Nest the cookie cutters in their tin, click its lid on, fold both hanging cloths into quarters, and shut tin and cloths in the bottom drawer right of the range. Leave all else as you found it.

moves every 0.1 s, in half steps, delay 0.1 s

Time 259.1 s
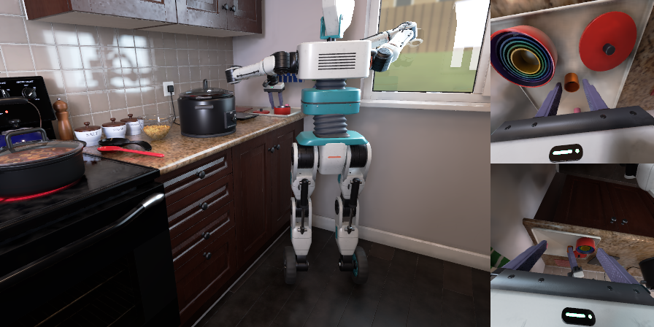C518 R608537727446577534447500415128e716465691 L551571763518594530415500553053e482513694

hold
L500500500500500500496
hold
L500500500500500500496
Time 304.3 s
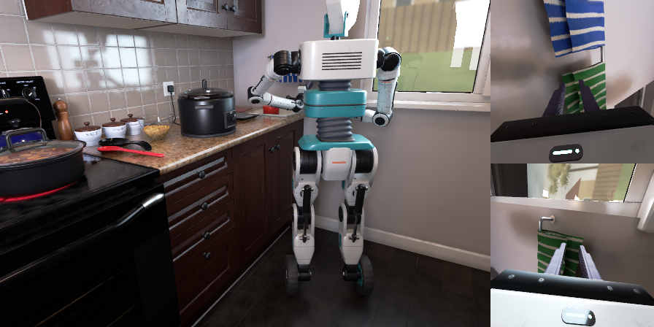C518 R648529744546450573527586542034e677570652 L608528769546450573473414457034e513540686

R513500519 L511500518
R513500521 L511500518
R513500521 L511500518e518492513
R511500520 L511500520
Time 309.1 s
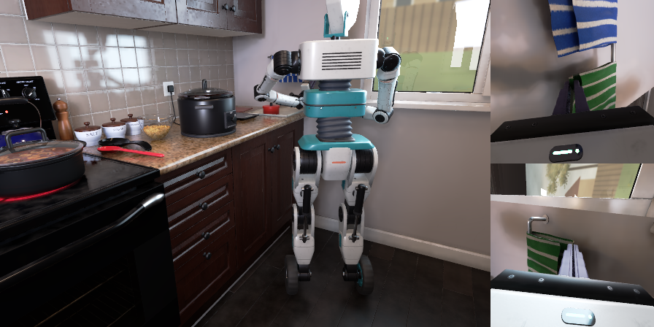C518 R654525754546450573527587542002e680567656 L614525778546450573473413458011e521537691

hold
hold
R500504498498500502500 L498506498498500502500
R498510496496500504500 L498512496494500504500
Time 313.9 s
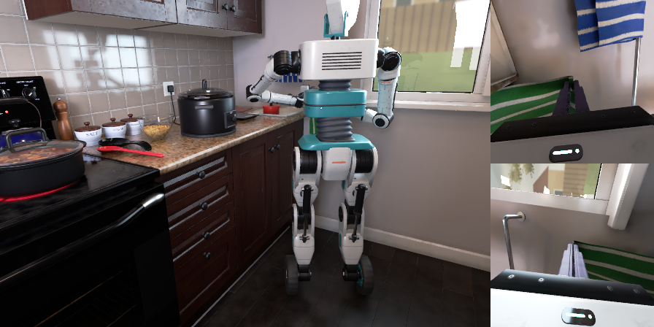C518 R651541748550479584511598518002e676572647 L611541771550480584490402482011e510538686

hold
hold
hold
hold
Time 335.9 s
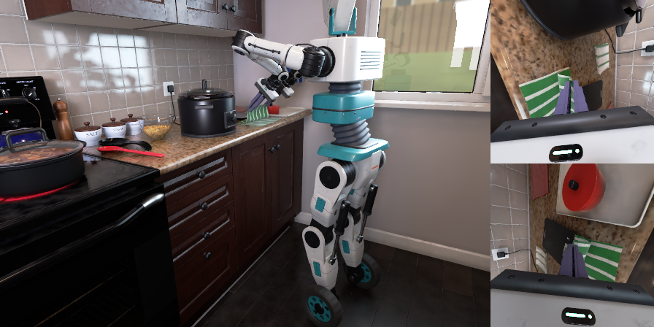C518 R530559711439570537560571463002e641523709 L503559668439569537441428537008e498478595

R519520487502498502500 L521520485500498500500
R518520489 L521520487
R521520487e520504501 L521520487500498502500
R521520487 L521520485e511508518
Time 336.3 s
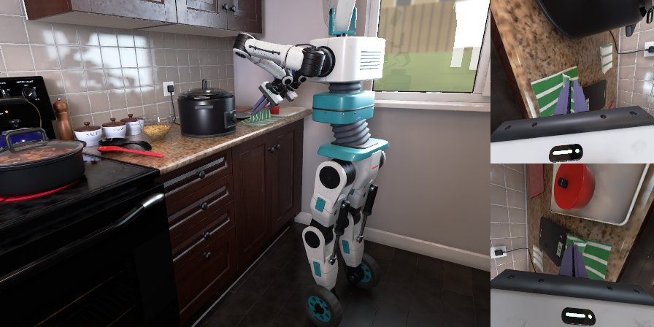C518 R534564708438569537559572465002e646525708 L508564665438569537441428536008e500481598

R518518491 L521518487e511504516
R516516491500498500500 L516516491
R512512492 L512512492500500502500
R508508494 L508508494
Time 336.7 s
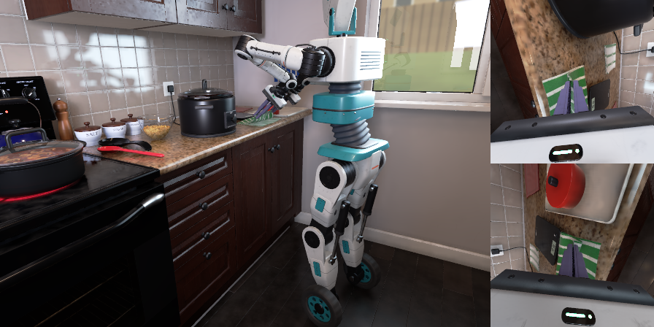C518 R537567706437569537559573465002e649526708 L512567663437569537441427535008e501482600

hold
R500502500502500502500
L500500500
R500500500500500500500
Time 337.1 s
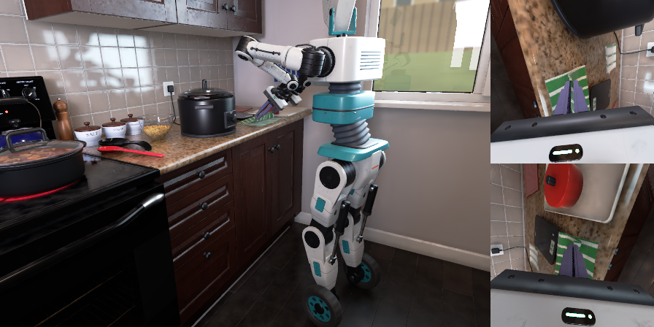C518 R538568705437568537559573466002e650527708 L512568662437568537442427535008e502483601

hold
hold
hold
R502502500 L502502498502500500500
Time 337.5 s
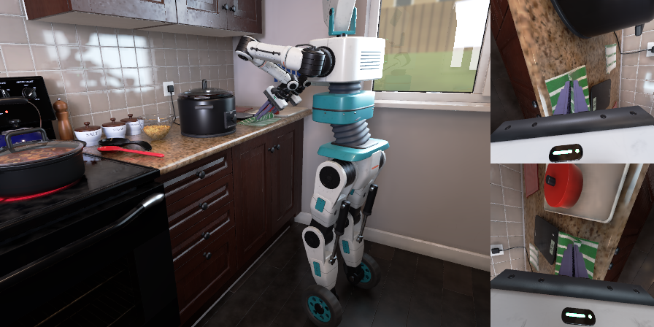C518 R538568705437568537559573465002e650527708 L512568662437568537442427535008e502483601

R504504498502500502500 L504504498504500500500
R506506496502500504500 L506506496504500502500
R508506496504500504500 L510506496504500504500
R510508496504500504500 L510508494504500506500
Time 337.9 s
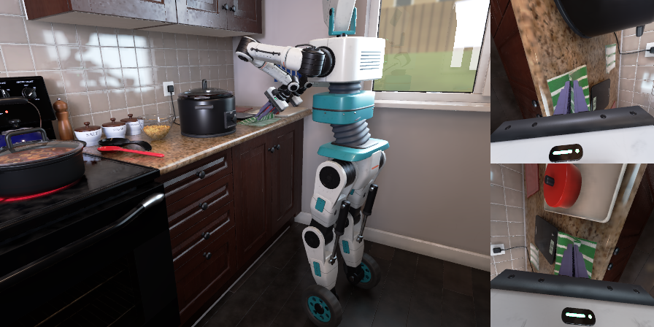C518 R539569704435566538557575467002e652528707 L514569661436566539443425533008e502484603

R510510494504500506500 L510510494504500506500
R510510494504500506500 L510510494504500506500
R510510494504500506500 L510510494504500506500
R510510496 L510510492502498506500
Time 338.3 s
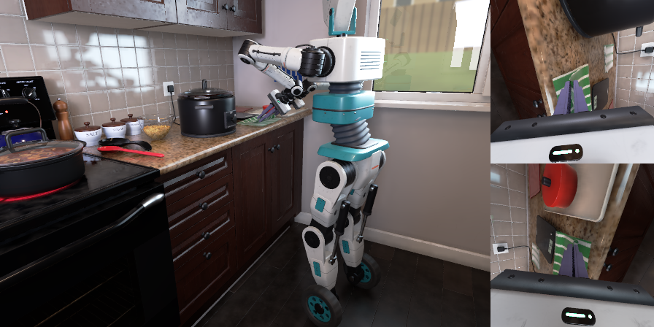C518 R542571703432562540553579469002e656531706 L516571660433562541446421531008e505487606

R508510494502498506500 L510510494502498506500
R508506494504498506500 L508508496504500506500
R508506496504500504500 L508506494
R504504498 L506504494502500502500
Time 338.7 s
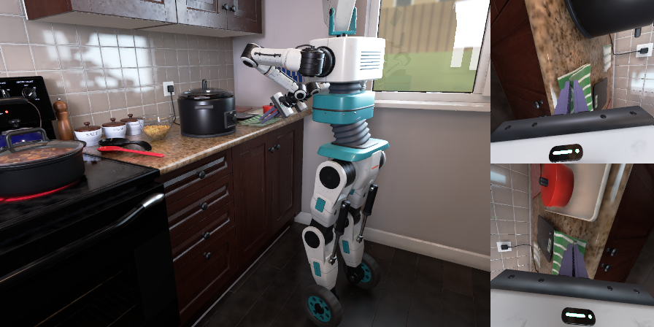C518 R543572702430559541551581471002e659532705 L518573659430558541449419529008e507490609

R504504498502500502500 L504504498
L502502500500500502500
hold
hold
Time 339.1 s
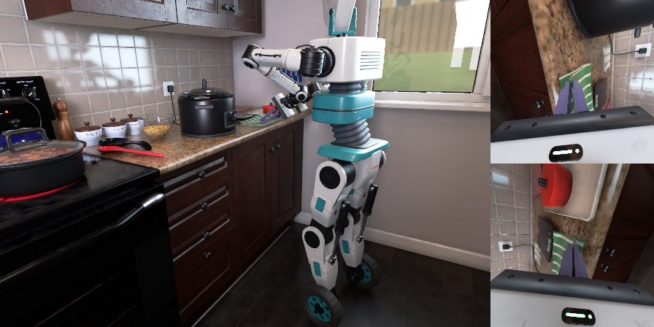C518 R544573702429558541550582471002e660533705 L519573658429557542450418528008e508491610

R500498500500500500515 L500498500500500500512
R500496500 L500496500
R500494500 L500494500
R500494500
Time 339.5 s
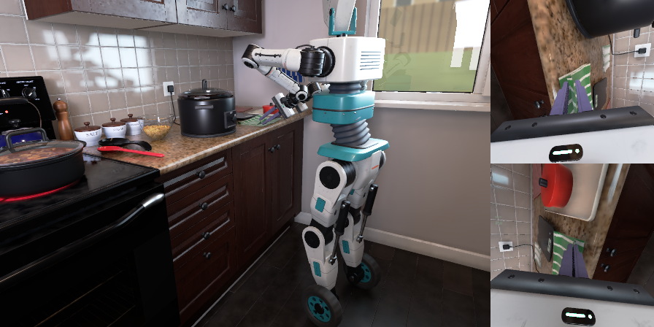C518 R544573702429558541550582471012e660532705 L519573658429557542450418528020e508491610

L500498500
L500498500
R504498496 L506496496
R510496492500500502500 L512496492498498502500
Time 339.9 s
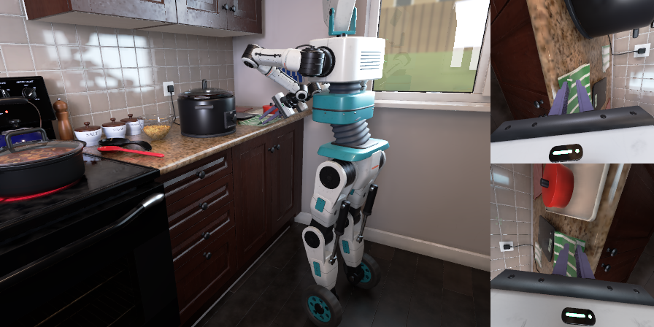C518 R544572702429557541550582471017e660532705 L519572658429557542450418528020e508491610

R518494489 L518496489
R523494487 L523494487500500500500
R525492485 L525490483
R527488483 L527488483e516492513
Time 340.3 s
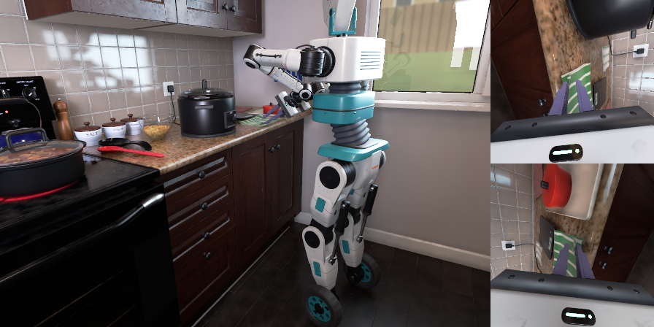C518 R548571699429557541549582471017e663532704 L523571656429557541451418529020e510491612

R527484483 L527486483e525482517
R525484485 L525482487e529472517
R521484487 L521482487e524470513
R516484489 L516484489e518474509
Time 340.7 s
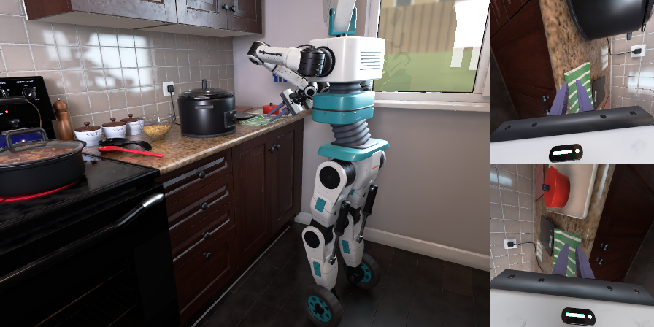C518 R555567695429557541549582471017e668530704 L529567652429557541451418529020e516486615

R512488492 L512488492e516480507
R508490496 L508492494e512482504
R504496498 Le506488502
L502498500
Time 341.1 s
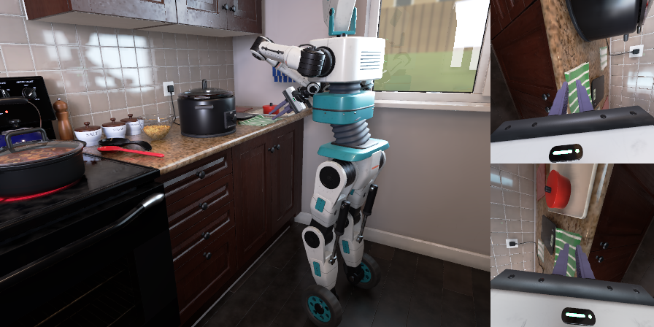C518 R557565694429557541549582471017e669529704 L531565650429557541451418529020e518482617

L500500500
R500500500
B501500499
B509500489
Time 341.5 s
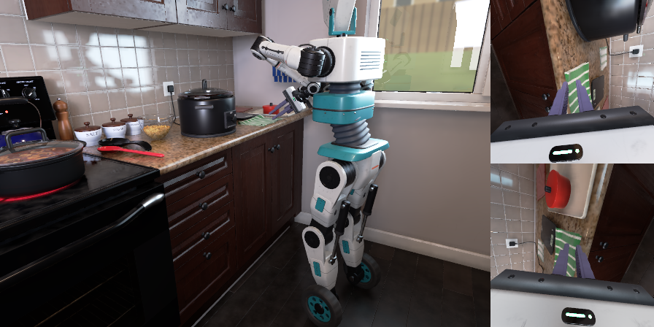C518 R557565694429557541549582471017e669529704 L531565650429557541451418529020e519482617

B523499472
R500502504 B535499457
L500502506 B540498451
B536499455
